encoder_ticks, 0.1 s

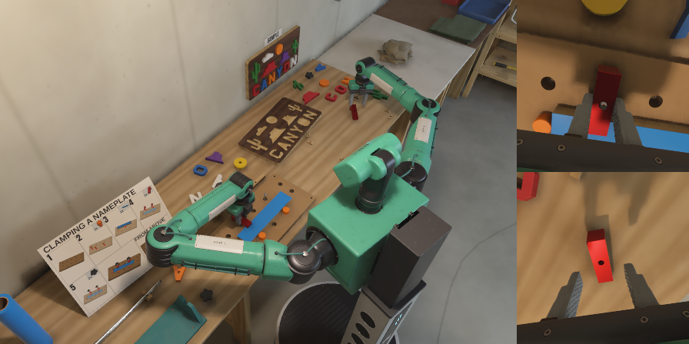R joints 87 65 -86 59 89 -91 30, 631 -654 77, 0 2 -100, -58 -81 -2, 53. L joints 103 50 -108 129 -90 78 -90, 443 197 58, 2 1 -100, 23 -97 -1, 25. Torso joints 580. Base. Camera -339 731 1397, 52 -41 -75, -62 -78 0
3040,2783,1074,2722,3063,1016,2393,53,3215,2619,815,3512,1020,2941,1030,25,580,0,0,2048

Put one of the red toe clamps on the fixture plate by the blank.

3041,2783,1074,2722,3063,1016,2393,53,3208,2620,812,3512,1012,2937,1030,0,580,0,0,2048
